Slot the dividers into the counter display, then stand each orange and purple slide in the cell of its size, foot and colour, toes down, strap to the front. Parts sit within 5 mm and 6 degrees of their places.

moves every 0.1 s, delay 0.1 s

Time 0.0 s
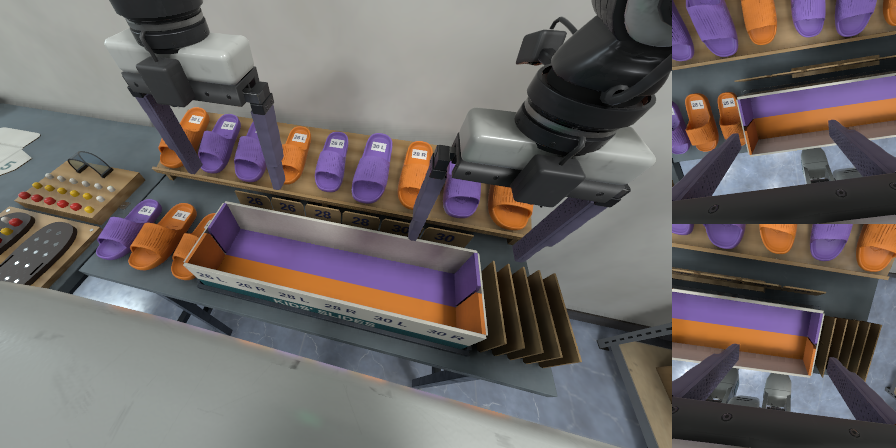C554 R542572294500600500597500475128e610516263 L460565320500600500597500475128e393487286 E514554

hold
R500497500 L500497500
R500490500e500491500 L500490500e500491500
R500482500e500482500 L500482500e500482500
R500479500e500479500 L500479500e500478500
R500482500e500480500 L500482500e500480501
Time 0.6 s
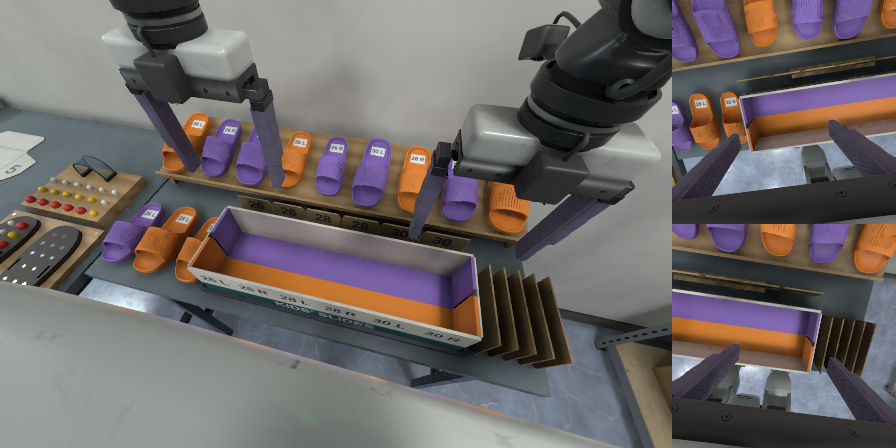C554 R542571294500600500597500475128e610517263 L460564320500600500597500475128e393488286 E514554

R500488500e500486500 L500488500e500486501
hold
hold
hold
hold
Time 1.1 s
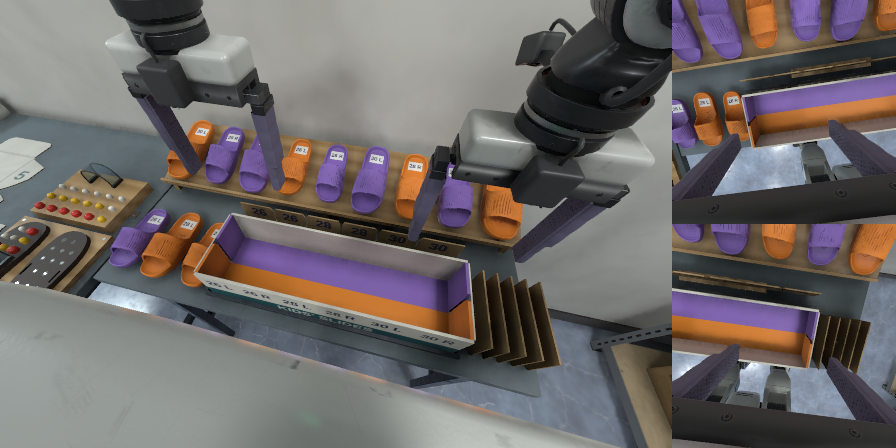C554 R542572294500600500597500475128e610516263 L460565320500600500597500475128e393487286 E514554

hold
R504500500500505500500
R508501500500510500500
R512501499500514500500
R514500499500517500500
R515500499500518500500
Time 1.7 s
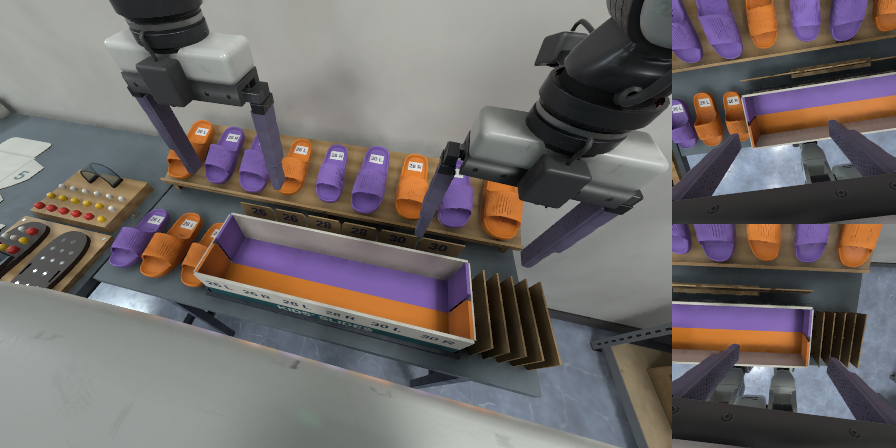C554 R545573294500600500593500462128e612516261 L460565320500600500597500475128e393487286 E514554

R515501499500519500500
R515501499500519500500
R515500499500518500500
R515500499500518500500
R515501499500518500500
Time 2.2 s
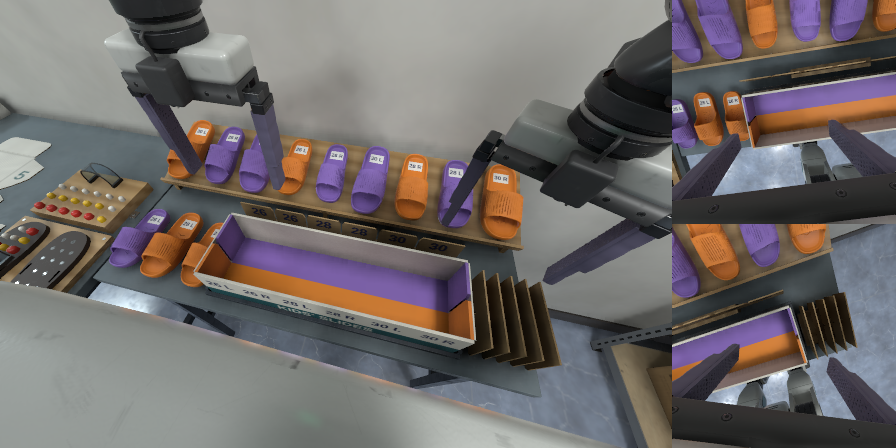C554 R554573293500600500573500432128e618517255 L460565320500600500597500475128e393487286 E514554

R515501500500518499500e507498489
R515501500500518499500e506497489
R514500499500518500500
R515500499500519500500
R515500499500519500500
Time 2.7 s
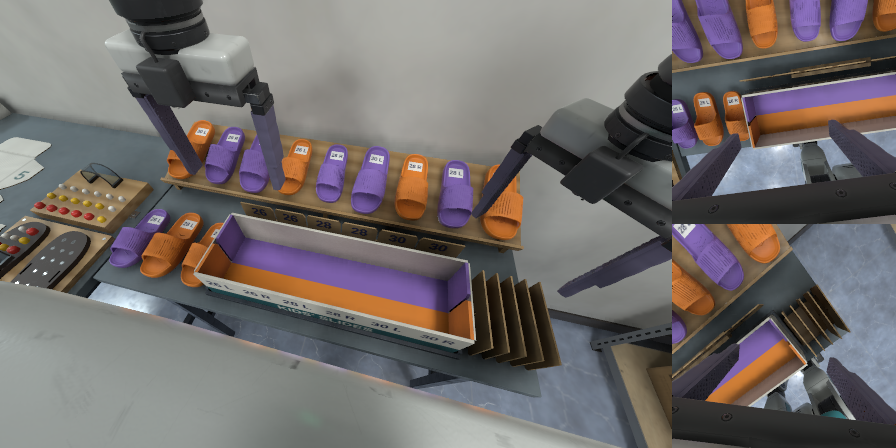C554 R562573293500600500545500411128e622517248 L460565320500600500597500475128e393487286 E514554

R515501499500518500500
R515501499500518500500
R515501499500518500500
R515501499500518500500
R515500499500518500500
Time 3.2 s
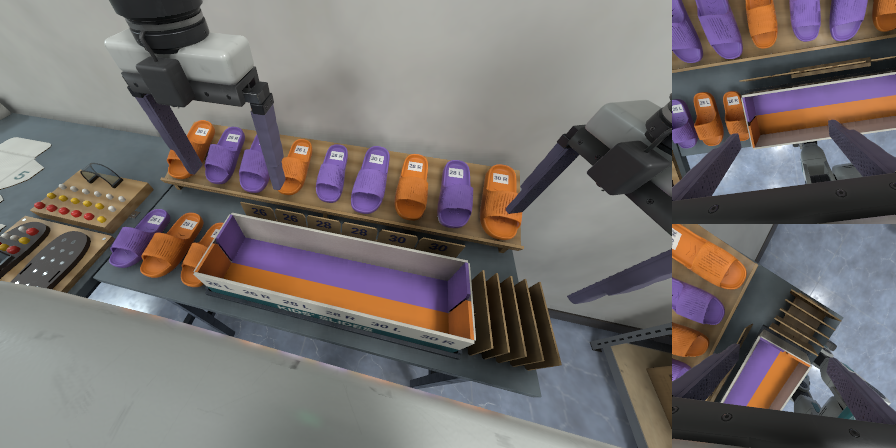C554 R570574292500600500511500401128e625518242 L460565320500600500597500475128e393487286 E514554

R515500500500518500500
R515501500500519500500
R515501499499518500500e503498490
R514501499499517500500
R510500499500513499500
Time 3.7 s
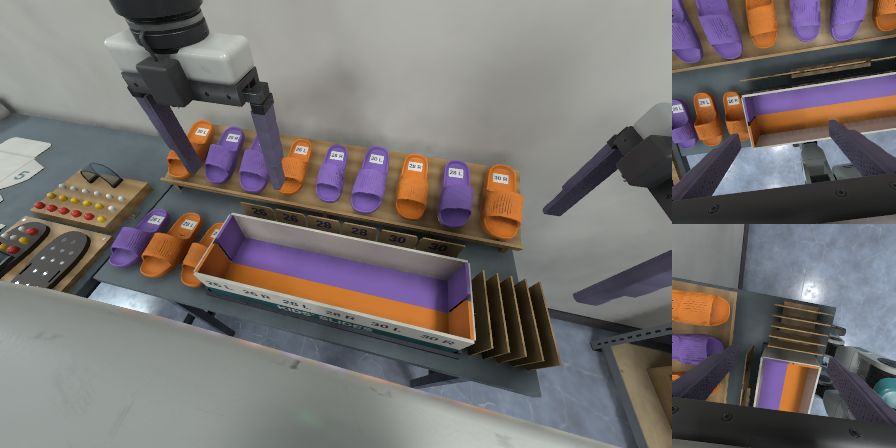C554 R579574291499600500476500403128e627519235 L460565320500600500597500475128e393487286 E514554

R507500499500508499500
R503500500500504500500
hold
R500500500
hold
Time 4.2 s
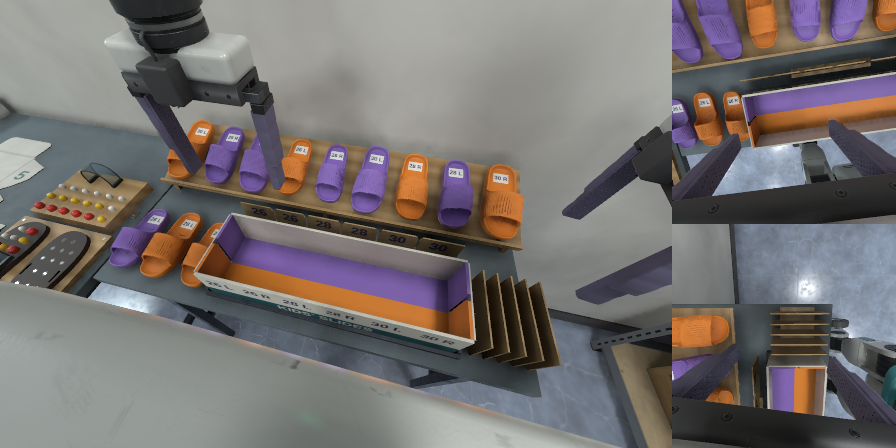C554 R582574291500600500462500408128e628519233 L460565320500600500597500475128e393487286 E514554

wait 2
L499498502501499498500
L498496504501497497500
L497494505502495495500
L497491506503494493500e486503488
L496489507503493492500e484504485
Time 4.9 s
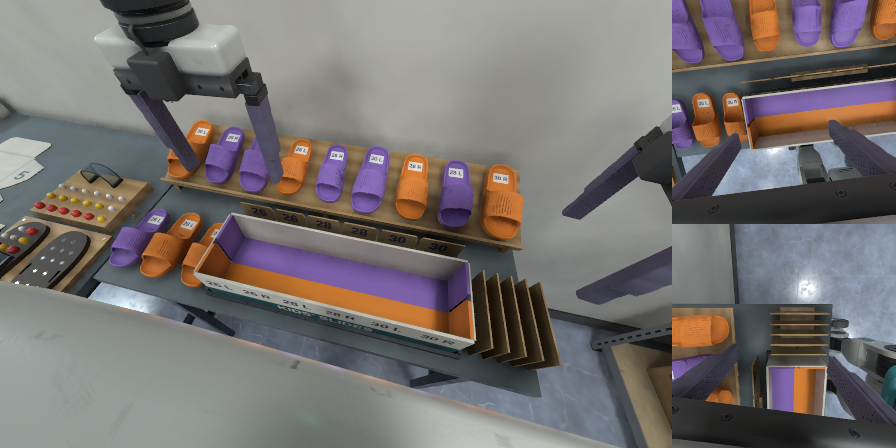C554 R582574291500600500462500408128e628519233 L459563321505600502598496480128e390489285 E514554

L495488508503491490500e482508484
L495486509503490488500e479513483
L496483510504490486500e477516481
L497482510505490484500e476520480
L498480510504490482500e476525480
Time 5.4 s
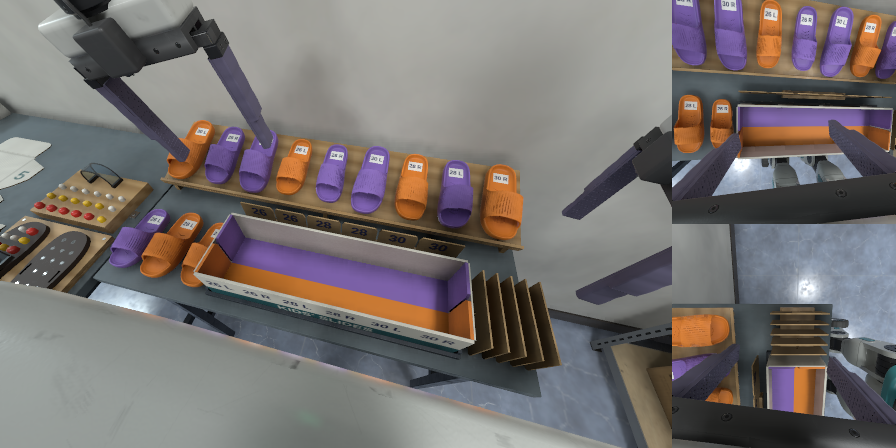C554 R582574291500600500462500408128e628519233 L457555326525596511597476495128e379494275 E514554

L499479510504490481500e478529482
L502477510504490479500e479534483
L505474509503491477500e481539486
L507471508503493475500e485543490
L511469507503495474500e489548496
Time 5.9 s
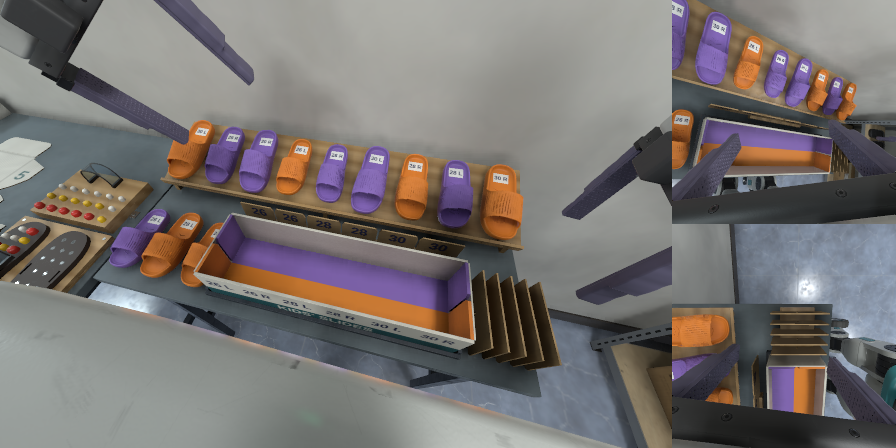C554 R582574291500600500462500408128e628519233 L458543331557579525579440509128e367512266 E514554

L515466504502497473500
L514471503503500476500e499549506
L506497505507507489500e504545511
L502522507510513501500e509537517
L504534506511516507500e512533520
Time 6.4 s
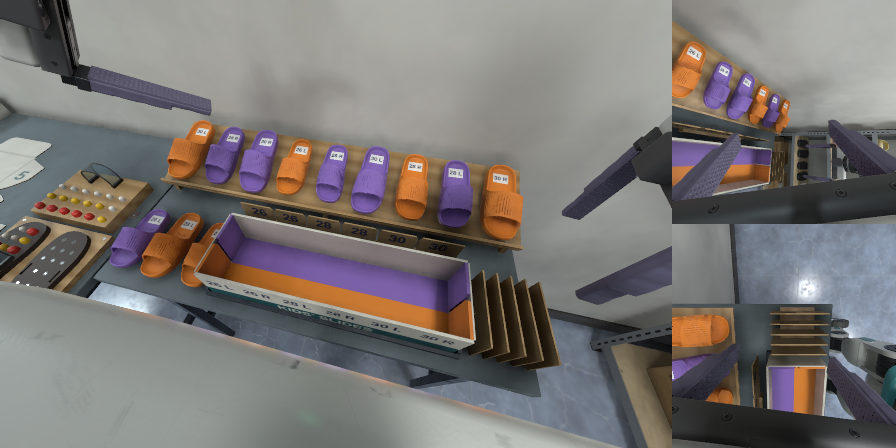C554 R582574291500600500462500408128e628519233 L463530334583547529548413505128e365538267 E514554

L511536502513519509500e517528526
L518535499514522510500e519523528
L523533496514524511500e522517531
L526532494514525511500e525512533
L528530491515526512500e526507533
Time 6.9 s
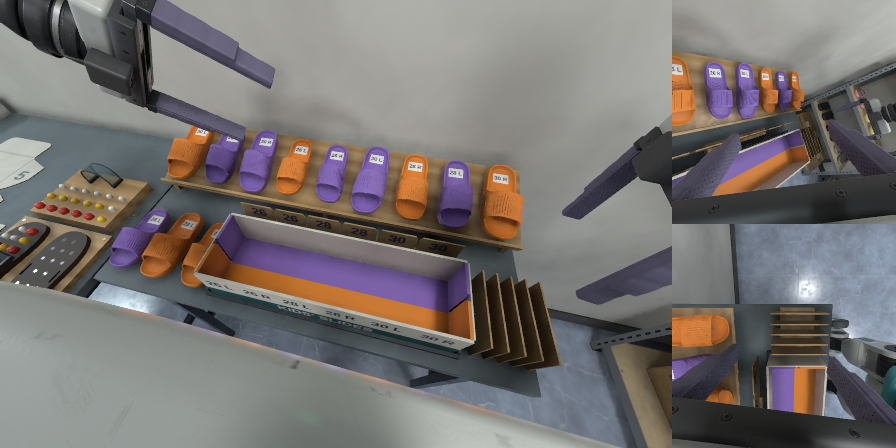C554 R582574291500600500462500408128e628519233 L471549335582556509555425463128e374553281 E514554

L529527490516528512500e527500533
L527525489516529513500e529495533
L524523489516529514500e530493531
L520521490516528514500e531489529
L516518491515527514500e528485525
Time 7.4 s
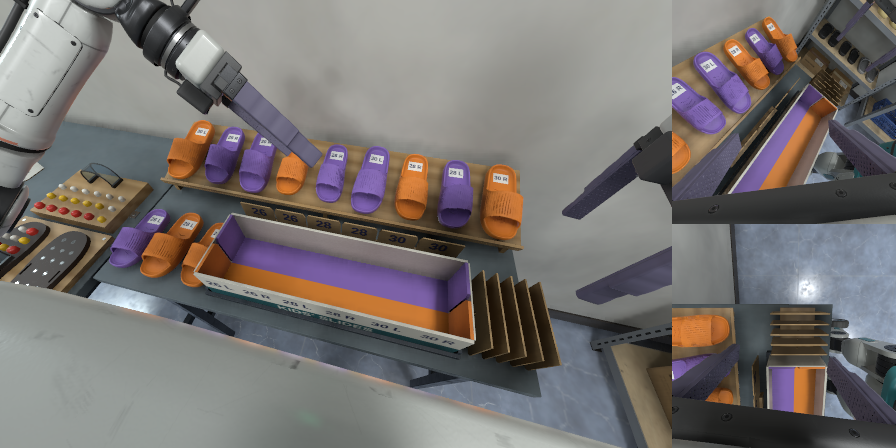C554 R582574291500600500462500408128e628519233 L486564329565575488537455419128e391553300 E514554

L512516493514526514500e529482523
L508514496514525514500e528481520
L504511499513523515500e525478517
L501508501512521514500e523477514
L499505502510519513500e521478511
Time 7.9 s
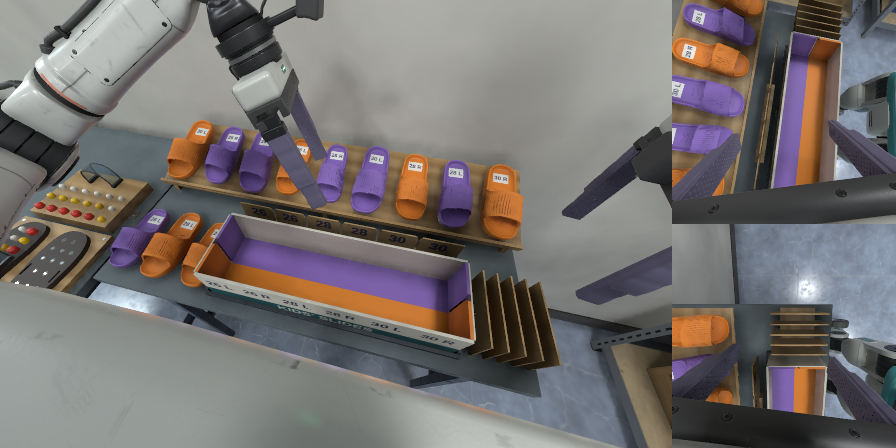C554 R582574291500600500462500408128e628519233 L492572326534593486498485401128e406543312 E514554

L498504503509517513500e520480509
L497502504508514512500e518484507
L496501505507511510500e513486505
L496500505506509508500e510488503
L497499504504507507500e508488502
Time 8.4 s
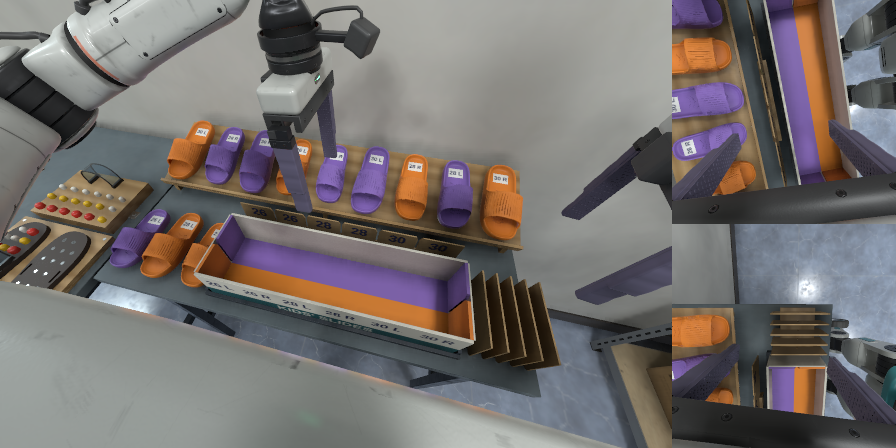C554 R582574291500600500462500408128e628519233 L490575328508600495470498405128e416533316 E514554

L498499503503505505500
hold
L499500500501501501500
hold
L500500500
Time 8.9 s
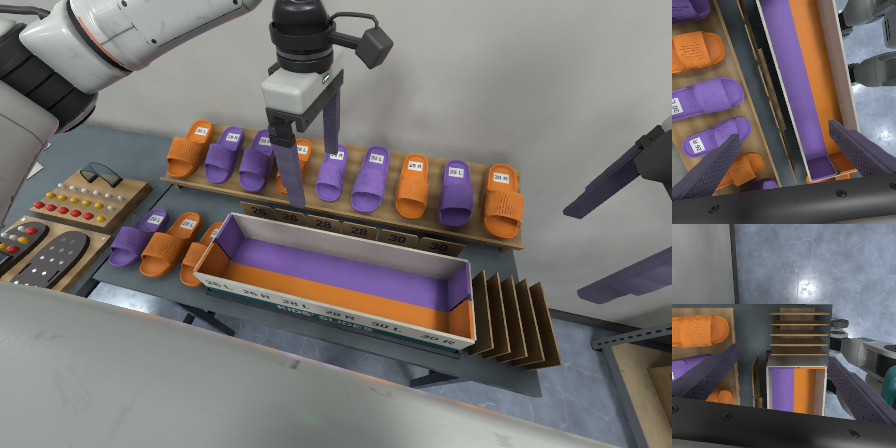C554 R582574291500600500462500408128e628519233 L489574329500600500462500407128e419529317 E514554

hold
hold
B500500495
B500500488
B500500479
L501500500 B500500470
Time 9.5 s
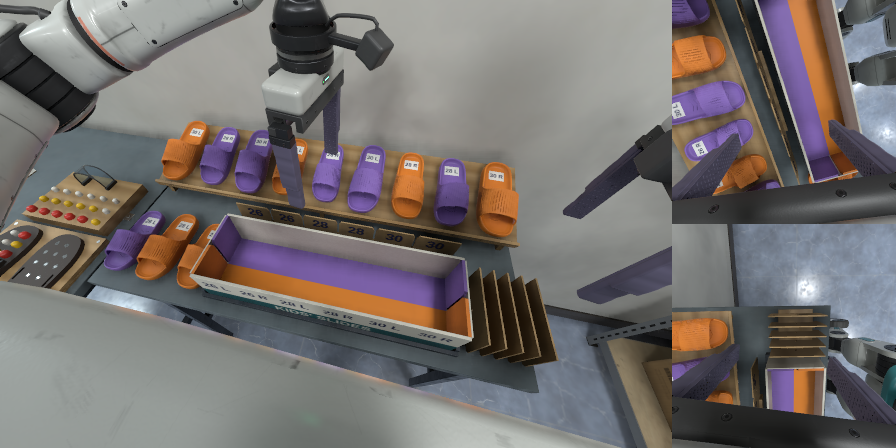C554 R582574291500600500462500408128e628519234 L489574329500600500462500408128e418529316 E514554

B500500461
R501500499 L501500500 B500500454
B500500447
B500500441
B500500435
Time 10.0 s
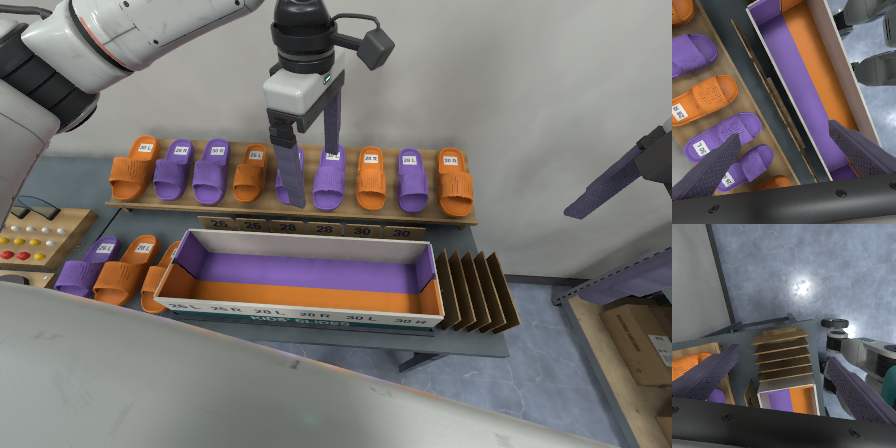C554 R582574291500600500462500408128e628519236 L490574329500600500462500408128e417529315 E514554

B500500430
L501500500 B500500426
B500500423
B500500421
B500500420
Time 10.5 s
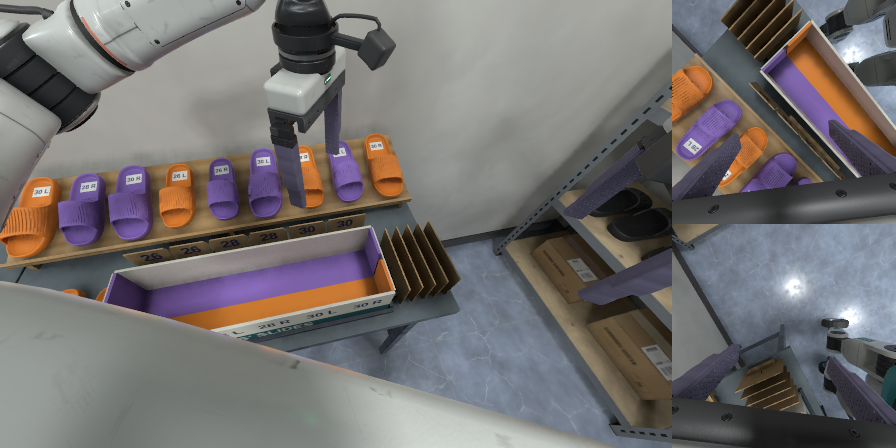C554 R582574291500600500462500408128e627519237 L490574329500600500462500408128e416529315 E514554

B500500420
B500500421
B500500423
B500500426
B500500430
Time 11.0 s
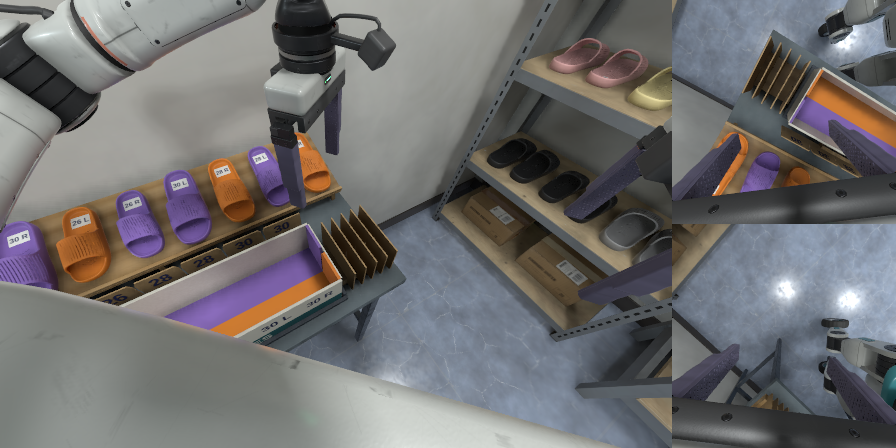C554 R582574291500600500462500408128e627519237 L490574329499600500462500408128e417529315 E514554

B500500435
B500500440
R500500500 B500500446
B500500453
L499500500 B500500461
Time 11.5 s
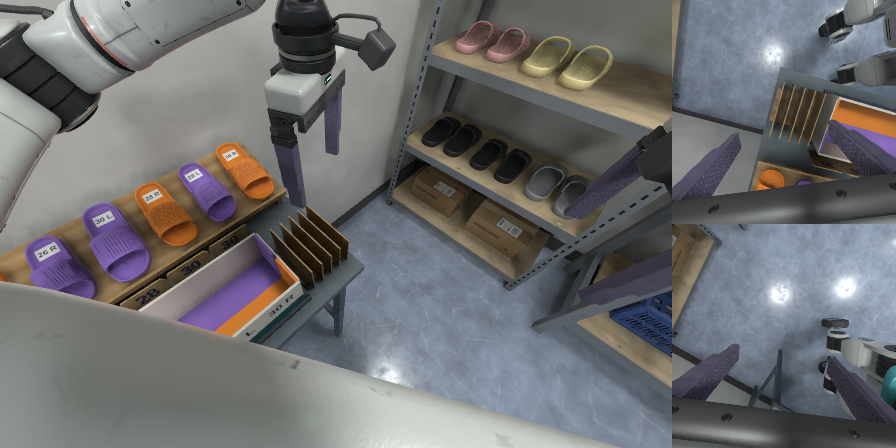C554 R582574291500600500462500408128e628519235 L490574329499600500462500407128e418529316 E514554

B500500469
B500500477
R499500501 L499500500 B500500486
B499500494
L499500500 B490500499
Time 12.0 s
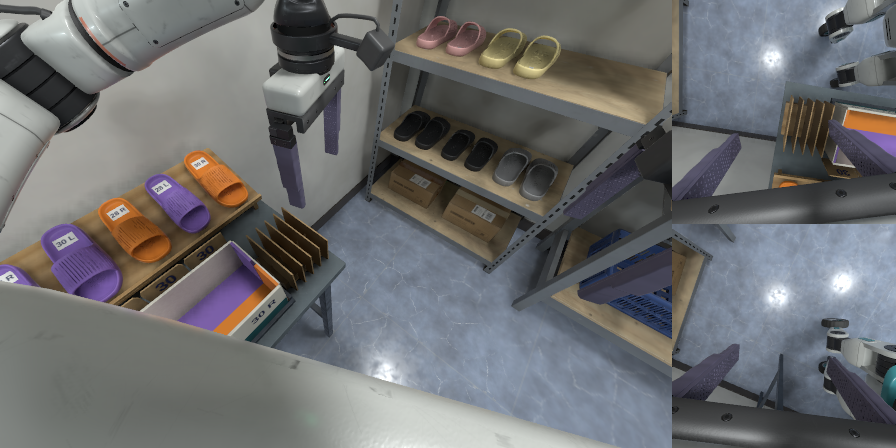C554 R582574291500600500462500408128e628519233 L489574329500600500462500407128e419529317 E514554

B476500501
B465500500
B463500500
B473500500
hold
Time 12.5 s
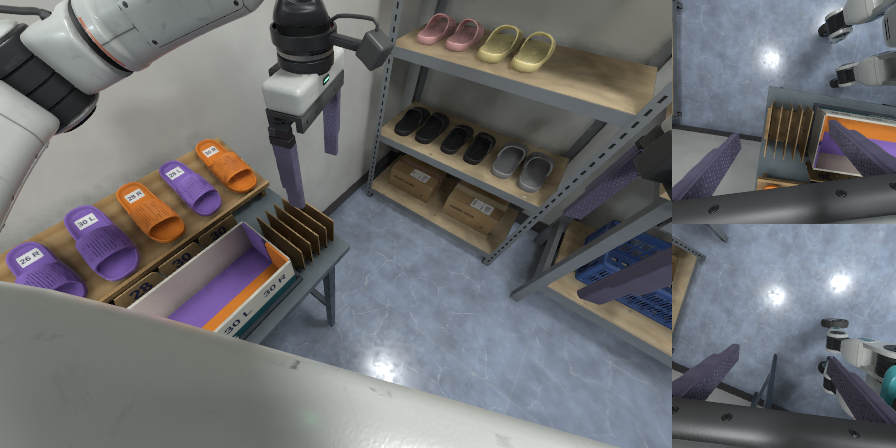C554 R582573291500600500462500408128e629519236 L490574329500600501462500408128e420529319 E514554

L501502503499500500500 B500500505
B503500513
B502500521
R499499499 L498499499 B500500529
B499500536
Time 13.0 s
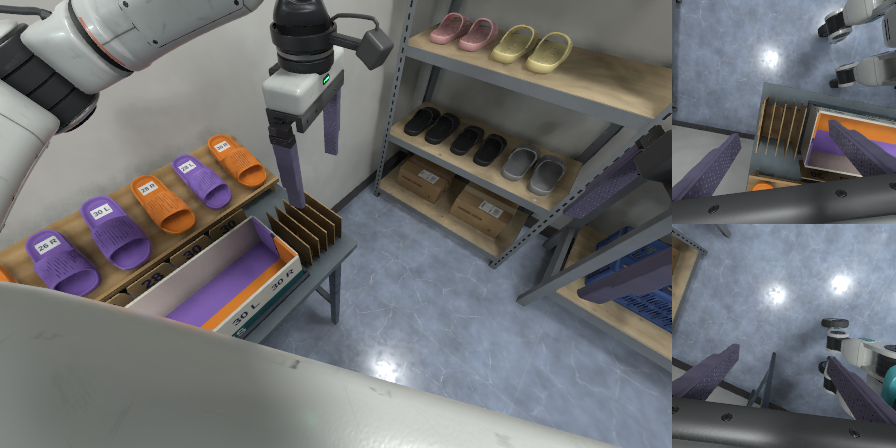C554 R582574291500600500462500408128e628519232 L489574329500600500462500408128e420529318 E514554

R499500501 B500500543
B500500550
B500500556
B500500562
B500500567
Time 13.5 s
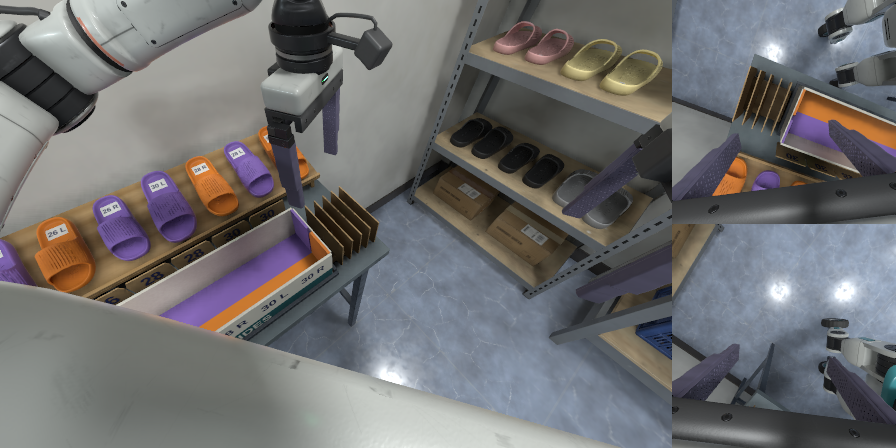C554 R582574291500600500462499408128e628519230 L489574329500600500462500408128e421529319 E514554

L499500500 B500500571
B500500574
B500500577
B500500579
R499500501 B500500581
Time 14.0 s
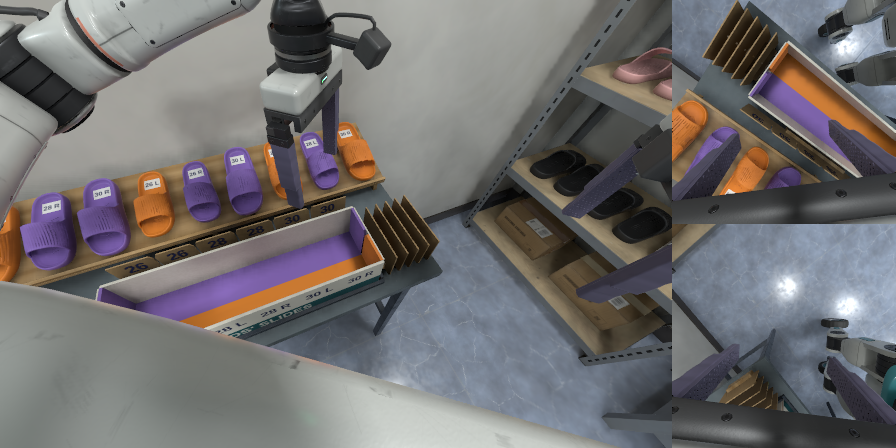C554 R582574291500600499462499408128e628519230 L489574329500600500462500407128e422529319 E514554

B500500581
R500500500 B500500581
B500500580
B500500578
B500500574
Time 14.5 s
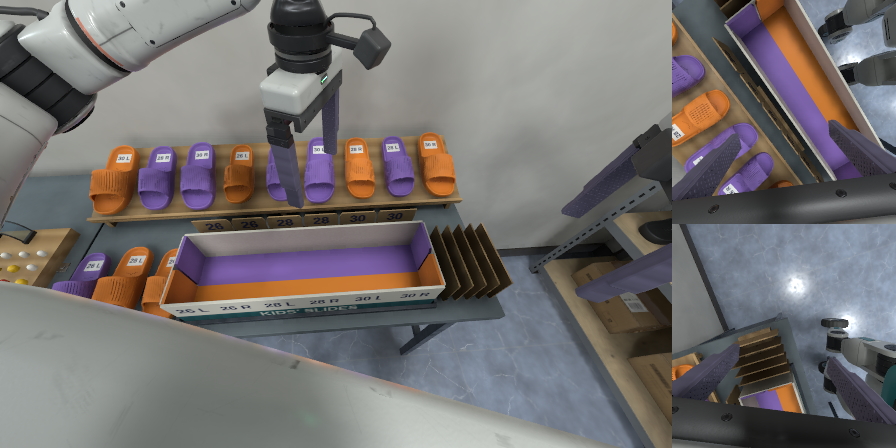C554 R582574292500600499462499408128e628519230 L489574329500600500462500408128e422529319 E514554

B500500571
B500500567
B500500562
B500500557
B500500551
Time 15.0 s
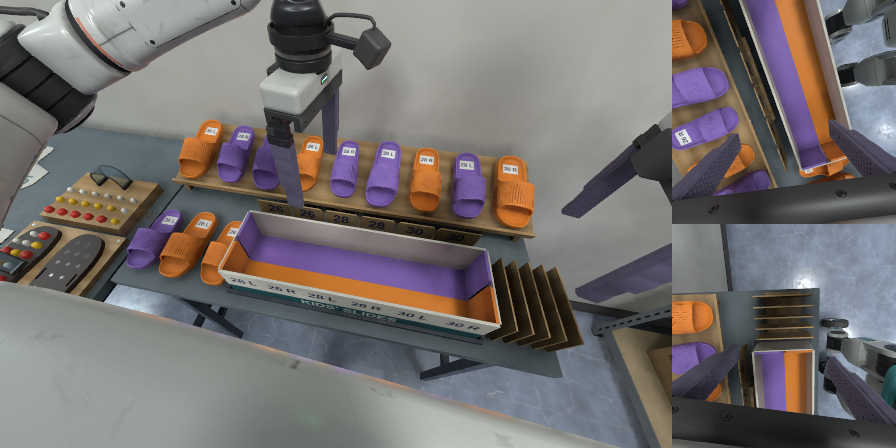C554 R582574292500600499462499408128e628519231 L489574329500600500462500408128e421529318 E514554

B500500544
R501500499 L501500500 B500500537
B500500530
B500500522
B500500514
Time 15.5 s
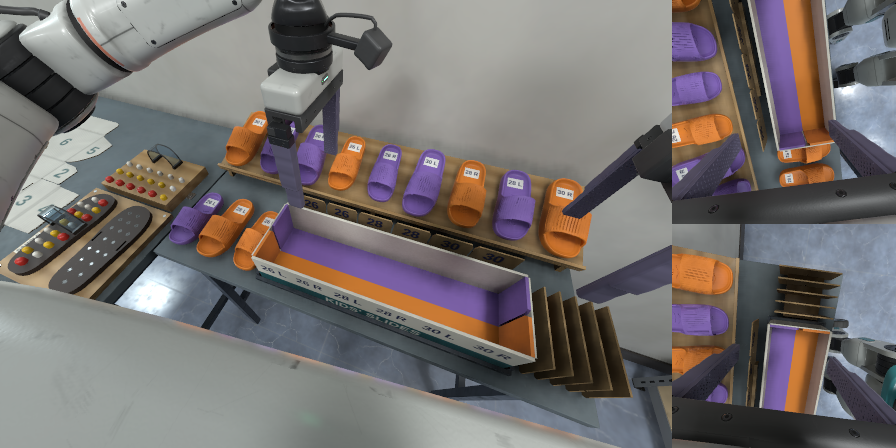C554 R582574291500600500462499408128e628519233 L489574329500600500462500408128e420529317 E514554

L501500500 B500500507
R501500499
hold
R500500500
hold
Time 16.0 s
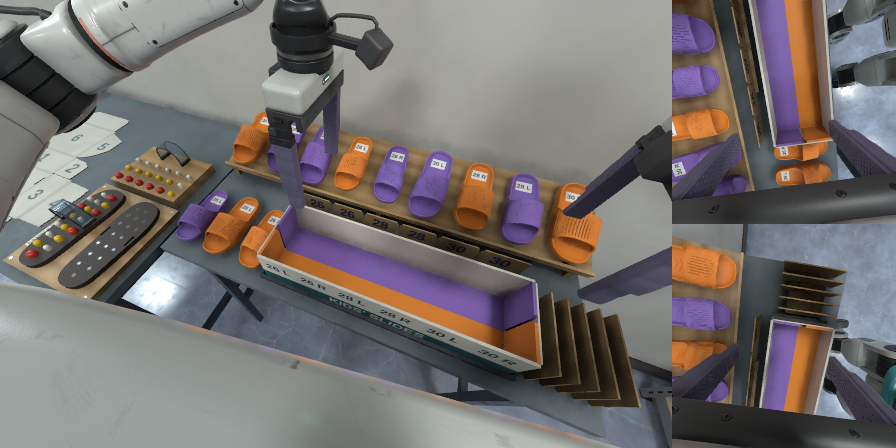C554 R582574291500600500462500408128e628519233 L489574329500600500462500408128e419529317 E514554

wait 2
E495498
E477493
E455486
E443483
E454486
hold
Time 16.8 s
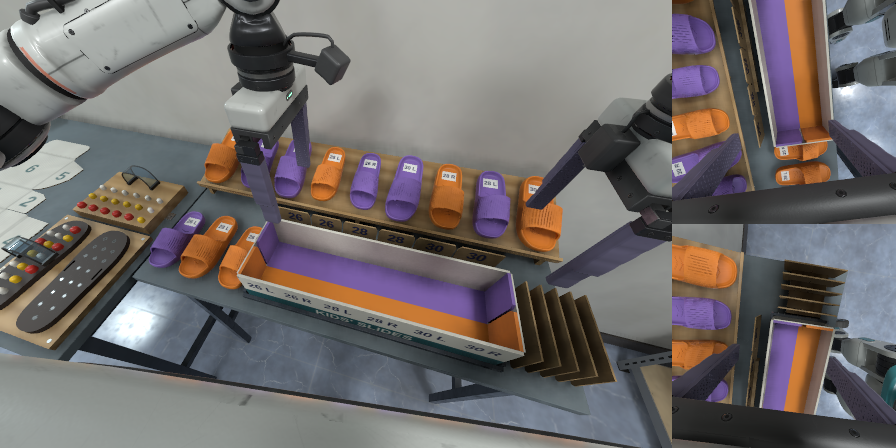C551 R572575302500600500476500403128e626520252 L475575326500600500476500403128e407530304 E505552

hold
hold
hold
hold
hold
R499511508500500500460 L499511508500500500460e499495499
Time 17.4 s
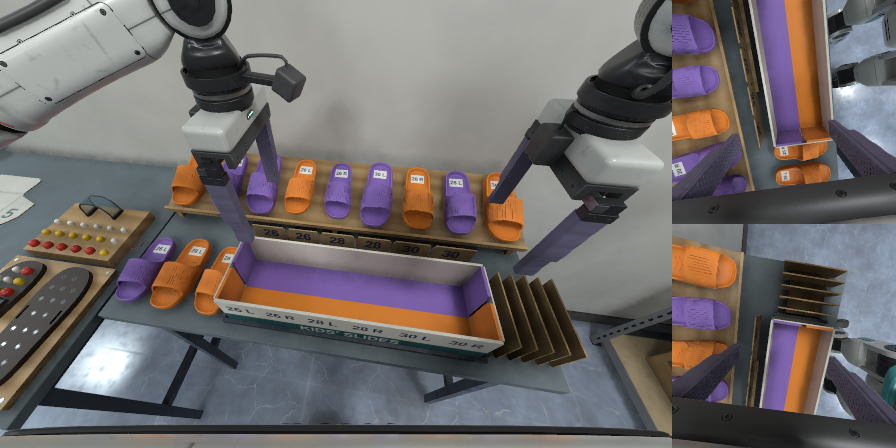C550 R565575309500600500485500401128e624521263 L466575324500600500485500401128e401530295 E500550

R497523517500500500460 L497523517500500500460e498500499
R495533524500500500460 L495532525500500500460e501510501
R494538529 L494539529500500500460e503516503
R494541530501500500460 L494541531500500500460
R494539529501500500460 L495539530501500500460
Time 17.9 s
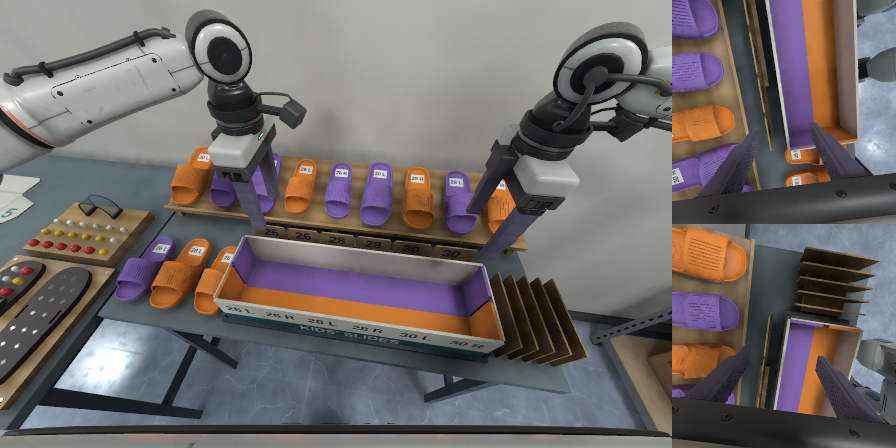C550 R563590320500600499485499401083e620525270 L464591335500600499485499401066e402533295 E500550

R495530522501500500460 L496530522501500500479
R497518514501500500479 L498518514
R499508506 L499508507
R500502502
hold
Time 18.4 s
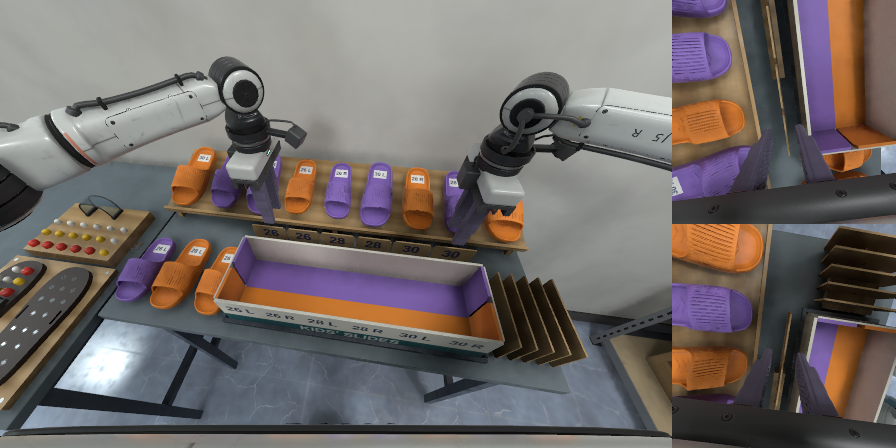C550 R561602329500600500485500401034e615529277 L463602344500600500485499401034e405540297 E500550

R500500500
R500503500 L500503499
R500521498501500501500 L501519499501501500500
R500538497 L501536498
R500539498 L501538499501500500500
R500531500 L500530500e500512498
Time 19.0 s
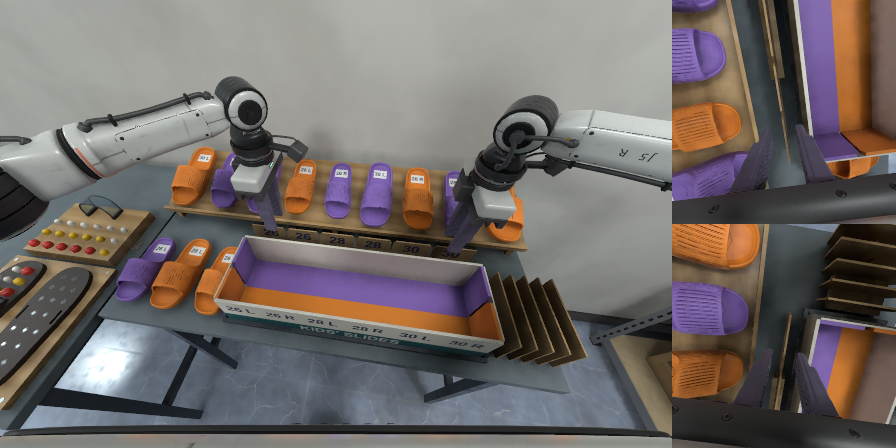C550 R562611328499600501485501401034e616533276 L463611343499600500484500401034e405544296 E500550

R500517500 L500517500e500504499
R500505500501500500500
hold
R500500500500500500466 L500499500500500500466
hold
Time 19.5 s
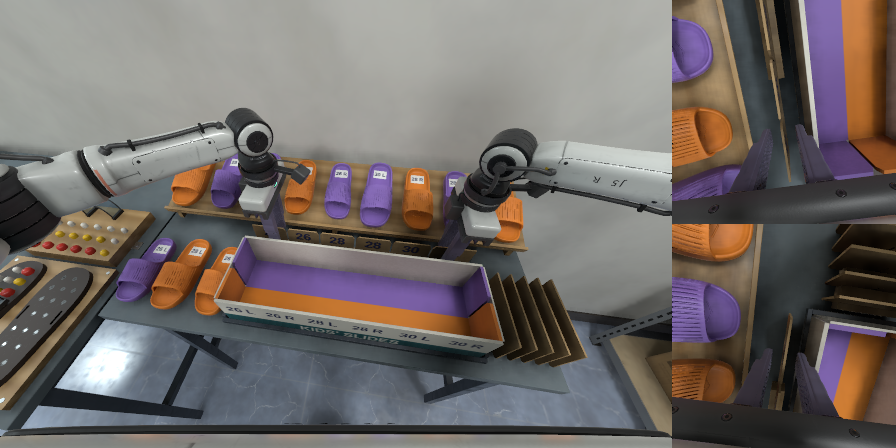C550 R561620328499600501485501401034e615537277 L463619343500600501484501401034e405547295 E500550

hold
L500500500
hold
hold
hold
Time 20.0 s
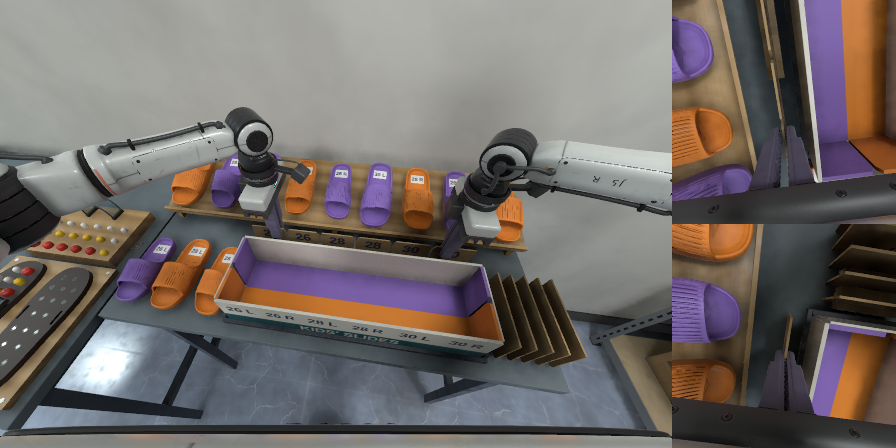C550 R561620328499600501485501401002e615537277 L463619343500600501485501401002e405547295 E500550

hold
R500497500 L500497500
R500482500 L500483500
R500466500 L500467500
R500455500e503480496 L500456500
R500452498e502477496 L499452498
